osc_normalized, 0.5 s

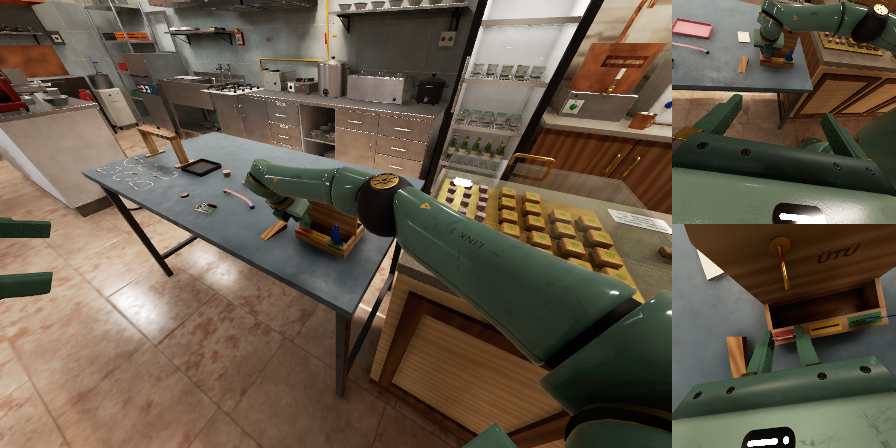R 705 -152 81, 29 -39 -87, -81 -58 0, 29. L 462 202 316, 31 -78 -55, -92 -39 2, 110. Camera 174 -34 494, 72 -31 -63, -40 -92 0

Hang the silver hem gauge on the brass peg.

[-0.002, 0.002, 0.027, 0.000, 0.000, 0.000, 0.54, 0.000, 0.000, 0.000, 0.000, 0.000, 0.000, -1.00]
